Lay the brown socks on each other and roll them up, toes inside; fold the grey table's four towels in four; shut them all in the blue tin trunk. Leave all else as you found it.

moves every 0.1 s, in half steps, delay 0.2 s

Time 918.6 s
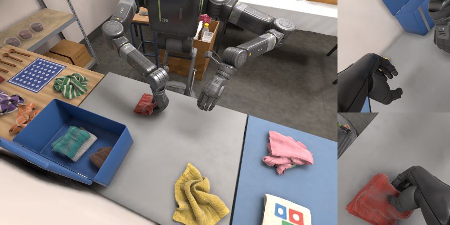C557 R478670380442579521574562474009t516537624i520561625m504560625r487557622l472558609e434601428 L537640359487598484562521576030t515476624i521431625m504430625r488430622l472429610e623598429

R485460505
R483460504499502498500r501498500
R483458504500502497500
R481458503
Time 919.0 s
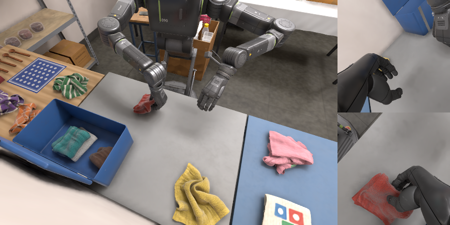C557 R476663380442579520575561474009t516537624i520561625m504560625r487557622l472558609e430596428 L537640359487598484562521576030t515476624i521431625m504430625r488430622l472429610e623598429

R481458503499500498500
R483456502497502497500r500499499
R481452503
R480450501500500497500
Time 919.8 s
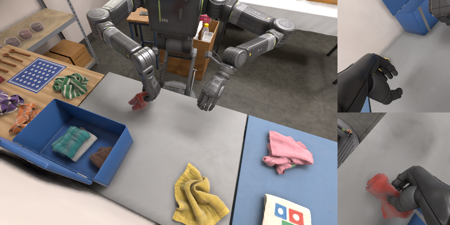C557 R468644380446582520577557472009t516537624i520561625m504560625r488557622l472558609e421587431 L537640359487598484562521576030t515476624i521431625m504430625r488430622l472429610e623598429

R479446500
R479446500497500497500
R479444497m500493497
R477446498499502496500i500485495
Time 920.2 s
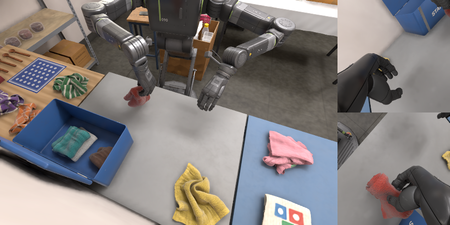C557 R465635379448583520578555471009t516537624i520562625m504560625r488557622l472558609e419582432 L537640359487598484562521576030t515476624i521431625m504430625r488430622l472429610e623598429

R476448500499502496500
R473450499499500496500l500499500
R469452498499500496500
R463454497
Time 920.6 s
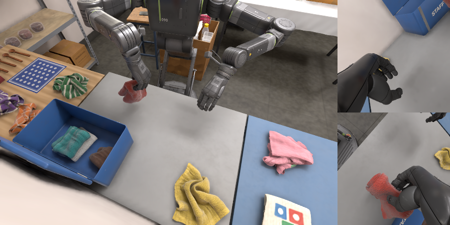C557 R461624378451585519579553470009t516538624i521562626m504560625r488557622l472558609e416578434 L537640359487598484562521576030t515476624i521431625m504430625r488430622l472429610e623598429

R459460498497500497500
R456462498497500497500e482480516
R455462499
R455462499500500497500
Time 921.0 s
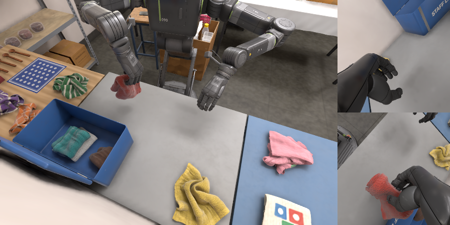C557 R454616377453586518581550469009t516538624i521562626m504560625r488557622l472557609e413575436 L537640359487598484562521576030t515476624i521431625m504430625r488430622l472429610e623598429

R457466500499500496500
R462470499
R470476499499500498500
R480482501499500498500
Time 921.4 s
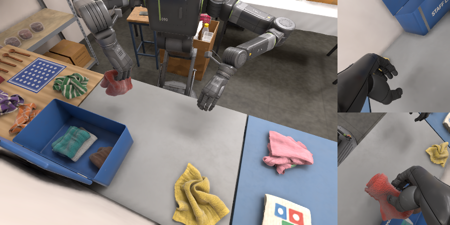C557 R444608377455588518582548469008t516538624i521562626m504560625r488557622l472557609e410571439 L537640359487598484562521576030t515476624i521431625m504430625r488430622l472429610e623598429

R487488503
L500496503
hold
hold
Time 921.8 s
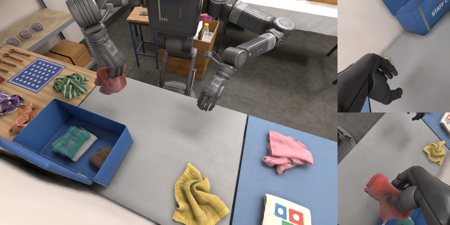C557 R441605376456588517582547468008t516538624i521562626m504560625r488557622l472557609e409570439 L537640359487598484562521576030t515476624i521431625m504430625r488430622l472429610e623598429

hold
B501500500
B508500500
B519499500
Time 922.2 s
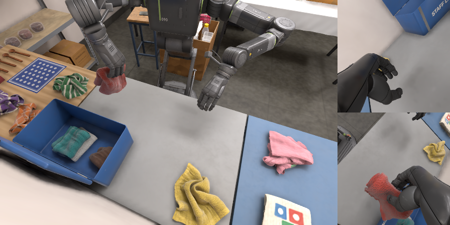C557 R441605376456588517582547469008t516538624i521562626m504560625r488557622l472557609e409570439 L537639359487598484562521576030t515476624i521431625m504430625r488430622l472429610e623598429

B532499500
B542499500
B550498500
R498502494 B553498500
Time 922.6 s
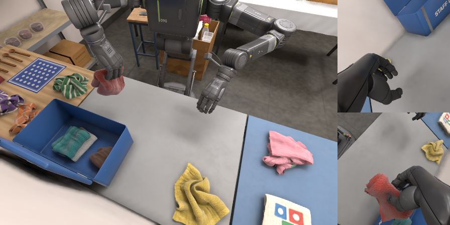C557 R438604368456588517582547468008t516538624i521562626m504560625r488557622l472557609e406570427 L534639350487598484562521576030t515476624i521431625m504430625r488430622l472429610e619598417

B553498499
B549498499
B542499500
B532499500
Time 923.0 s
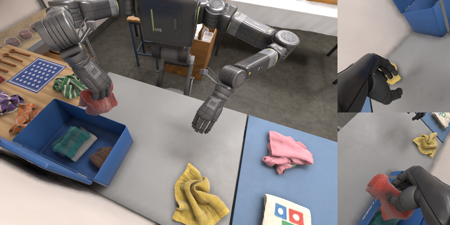C557 R432605347456588518582547469008t516538624i521562626m504560625r488557622l472557609e401570411 L528640329487598484562521576030t515476624i521431625m504430625r488430622l472429610e614598400

B521499500
hold
hold
hold
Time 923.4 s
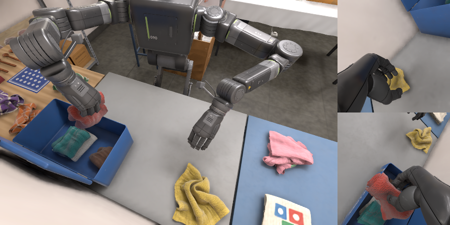C557 R428605332456588518582547469008t516538624i521562626m504560625r488557622l472557609e396570397 L524640315487598484562520576030t515476624i521431625m504430625r488430622l472429610e611597387

hold
hold
hold
hold
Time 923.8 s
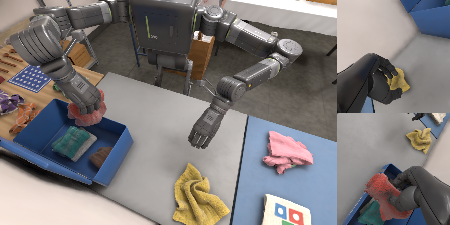C557 R428605334456588517582547468008t516538624i521562626m504560625r488557622l472557609e396570397 L524639316487598484562521575030t515476624i521431625m504430625r488430622l472429610e610598386

hold
hold
hold
hold
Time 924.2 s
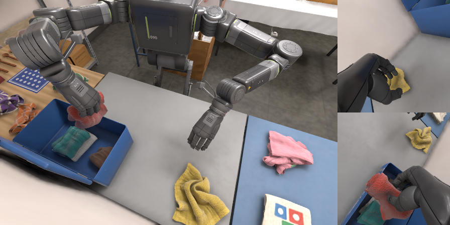C557 R428605333456588517582547468008t516538624i521562626m504560625r488557622l472557609e396570397 L524640316487598484562521575030t515476624i521431625m504430625r488430622l472429610e610598386

hold
hold
hold
hold
